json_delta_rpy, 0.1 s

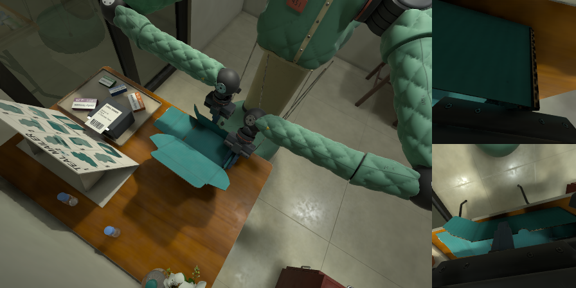R 503 -109 814, 14 -1 -99, 5 100 0, 0. L 622 26 776, 63 -5 -78, 6 100 -1, 16. Base. Camera 966 65 1565, -44 -14 -89, -51 85 12

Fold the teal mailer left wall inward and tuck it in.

{}
